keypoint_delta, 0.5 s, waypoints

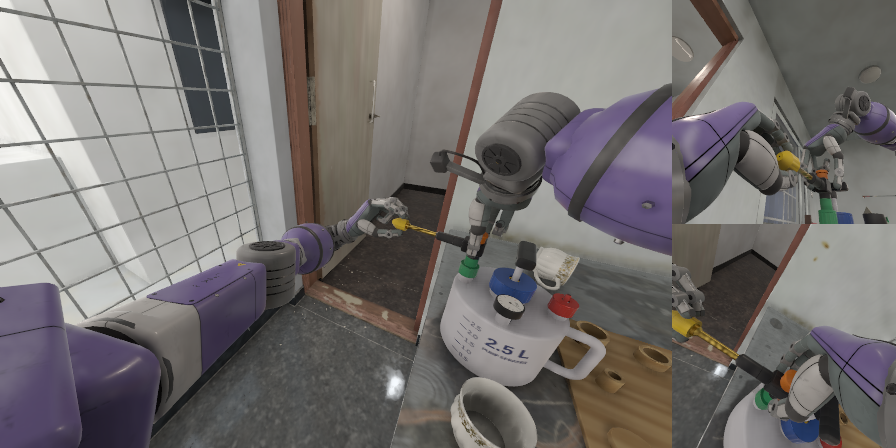R 255 229 354, 0 100 0, 61 -1 79, 35, tips 15 22 124, 24 73 125, 6 72 125, -10 40 66. L 142 239 452, 77 -2 -63, -22 93 -29, 23, tips 15 -28 124, 24 -66 125, 6 -65 125, -10 -43 56. Base. Head 40 28. Camera 448, 0 47 88, 100 0 0

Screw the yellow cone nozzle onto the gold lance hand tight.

R500500500497500497503500504t500499500i501500500r500500500 L500500500490499489508500511t500503500i500497500m500496500r500503507 B500500500
